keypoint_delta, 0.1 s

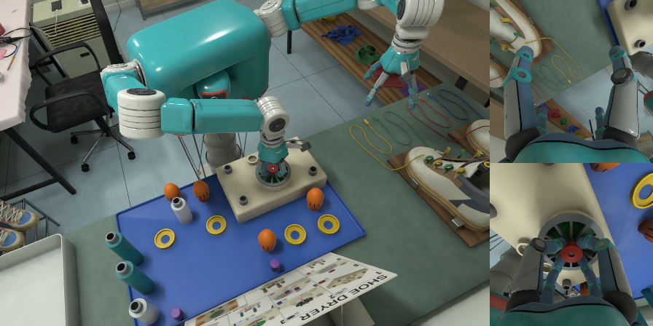R 16 718 517, 0 100 -1, -81 -1 -59, 25, tips 0 -19 123, 20 0 123, 0 20 123, -19 0 123. L 327 546 625, 0 100 0, -84 0 -54, 126, tips 0 73 123, 73 0 123, 0 -73 123, -73 0 123. Base. Camera 1631, -7 80 60, 100 9 0

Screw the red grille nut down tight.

R500500500493501479507501521t500512494i484500492m500483492r516500492 L500500500
